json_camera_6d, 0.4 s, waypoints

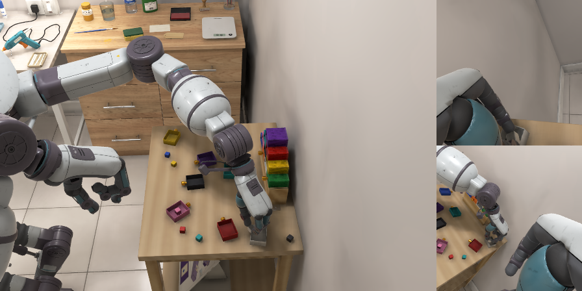R -218 105 799, 1 72 69, 89 -32 33, 11, tips 21 35 153, 23 80 154, 9 54 92. L 95 225 1176, 0 72 69, -62 -54 57, 2, tips 21 -42 152, 24 -74 154, 9 -55 81. Base. Camera 1834, -1 -72 -69
{"right": {"position": [-0.218, 0.105, 0.799], "rotation": [-0.459, -0.612, 0.643, 0.888, -0.324, 0.326], "gripper": 0.011, "thumb": [0.021, 0.035, 0.153], "index": [0.023, 0.080, 0.154], "middle": [0.009, 0.054, 0.092]}, "left": {"position": [0.095, 0.225, 1.176], "rotation": [-0.782, 0.434, -0.447, -0.623, -0.540, 0.566], "gripper": 0.002, "thumb": [0.021, -0.042, 0.152], "index": [0.024, -0.074, 0.154], "middle": [0.009, -0.055, 0.081]}, "base": [0.000, 0.000, 0.000]}

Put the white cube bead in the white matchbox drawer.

{"right": {"position": [-0.218, 0.105, 0.799], "rotation": [-0.459, -0.613, 0.643, 0.888, -0.324, 0.326], "gripper": 0.012, "thumb": [0.022, 0.035, 0.153], "index": [0.023, 0.080, 0.154], "middle": [0.009, 0.054, 0.092]}, "left": {"position": [0.117, 0.229, 1.178], "rotation": [-0.861, 0.357, -0.363, -0.509, -0.589, 0.628], "gripper": 0.000, "thumb": [0.022, -0.045, 0.152], "index": [0.025, -0.071, 0.154], "middle": [0.009, -0.054, 0.082]}, "base": [0.000, 0.000, 0.000]}
